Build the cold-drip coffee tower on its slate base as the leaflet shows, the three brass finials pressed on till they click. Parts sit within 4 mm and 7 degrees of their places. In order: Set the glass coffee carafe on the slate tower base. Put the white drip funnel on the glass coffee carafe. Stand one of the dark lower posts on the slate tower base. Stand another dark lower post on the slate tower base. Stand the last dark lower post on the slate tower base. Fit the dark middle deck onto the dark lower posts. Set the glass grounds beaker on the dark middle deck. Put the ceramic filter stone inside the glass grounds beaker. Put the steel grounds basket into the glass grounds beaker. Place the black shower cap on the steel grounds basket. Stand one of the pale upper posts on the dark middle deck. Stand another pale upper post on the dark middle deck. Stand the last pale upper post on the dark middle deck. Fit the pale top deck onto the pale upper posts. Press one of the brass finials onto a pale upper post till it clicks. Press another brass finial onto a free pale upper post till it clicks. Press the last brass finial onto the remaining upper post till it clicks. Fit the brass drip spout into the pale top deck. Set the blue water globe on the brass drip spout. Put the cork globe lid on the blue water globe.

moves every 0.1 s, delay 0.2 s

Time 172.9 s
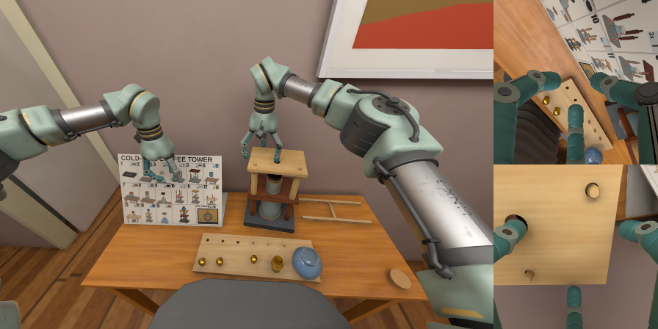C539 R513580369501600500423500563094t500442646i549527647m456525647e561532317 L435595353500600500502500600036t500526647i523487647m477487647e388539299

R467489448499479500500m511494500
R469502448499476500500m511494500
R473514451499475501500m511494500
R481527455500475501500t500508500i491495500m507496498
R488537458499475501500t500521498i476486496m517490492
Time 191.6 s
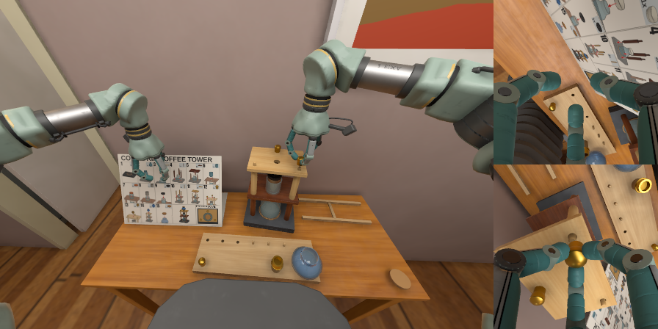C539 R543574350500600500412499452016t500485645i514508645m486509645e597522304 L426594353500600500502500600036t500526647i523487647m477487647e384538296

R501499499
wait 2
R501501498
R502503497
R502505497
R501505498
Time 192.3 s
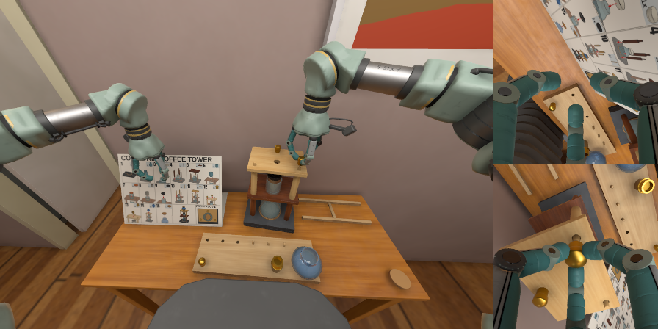C539 R544575350500600500412500452016t500485645i514508645m486509645e597523304 L426594353500600500502500600036t500526647i523487647m477487647e384538296

R501506499
R501506499
R501507498
R501507498
R500507498
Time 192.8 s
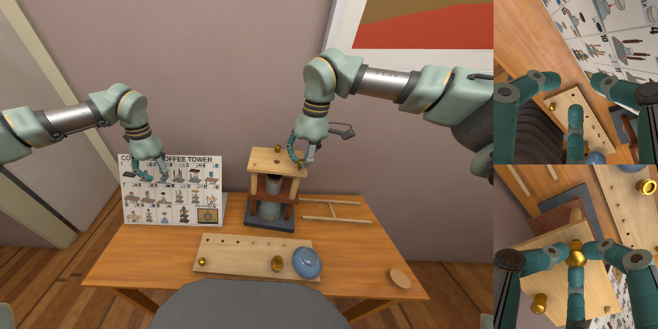C539 R544578350500600500412500452016t500485645i514508645m486509645e598524305 L426594353500600500502500600036t500526647i523487647m477487647e384538296

R501506499
R501506499
hold
R501499499t500527482i466481471m534480471
Rt500529481i465480469m536479469
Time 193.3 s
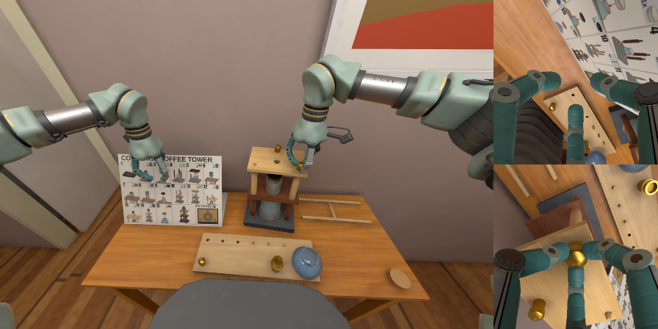C539 R544580350500600500412500452016t500485645i514508645m486509645e598526305 L426594353500600500502500600036t500526647i523487647m477487647e384538296

R501499499
Rt500528481
hold
hold
Rt500527483i466481472m534480471
R501501499t500522487i471484479m529483478
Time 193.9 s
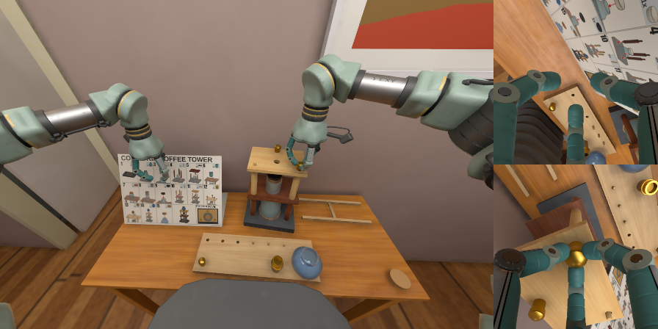C539 R544580350500600500412500452016t500485645i514507645m486509645e598526305 L426594353500600500502500600036t500526647i523487647m477487647e384538296

R501503499
R501506498t500524486i469483477m531482476
R501508498t500527483i466481472m534480471
R501510499t500530480i463480467m537478466
R501513499t500531478i462479464m538477464
R501515499i462479465
R502517499
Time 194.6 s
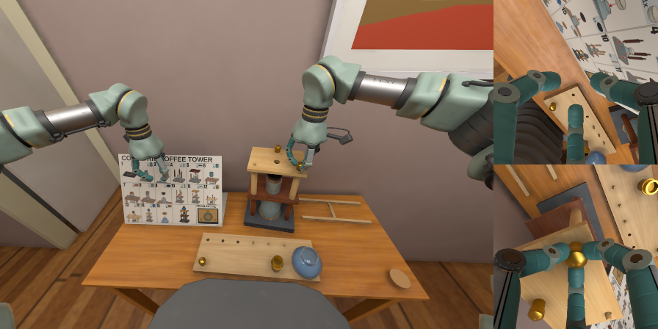C539 R544580351500600501412500453015t500485644i514507644m486509645e599526306 L426594353500600500502500600036t500526647i523487647m477487647e384539297

R502519499
R502520499
R501500500499500500500
R502499500
hold
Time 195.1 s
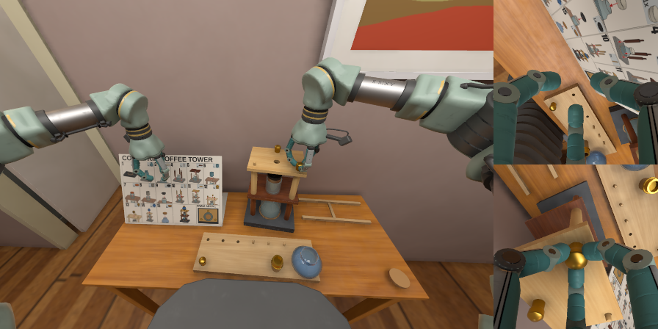C539 R544581351499600502412500452015t500485644i514508644m486509644e599527307 L426594354500600500502500600036t500526647i523487647m477487647e385539298

hold
hold
hold
hold
hold
